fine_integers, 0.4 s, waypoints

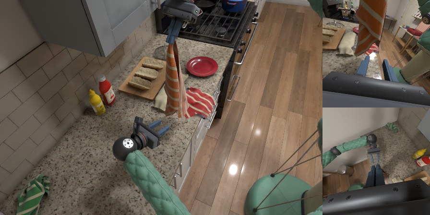R 810 48 967, 20 61 -77, 95 -31 0, 2. L 819 181 638, -35 -87 -35, -93 37 2, 38. Base. Camera 594 642 1366, 28 -58 -76, -94 -34 -8
81001,4764,96700,-21237,-15466,-7733,183,81860,18114,63820,11366,-16582,7676,3771,0,0,0

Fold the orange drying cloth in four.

81003,4769,96704,-21240,-15454,-7720,0,81993,17350,63261,11018,-16690,7715,3771,1,-1,-2
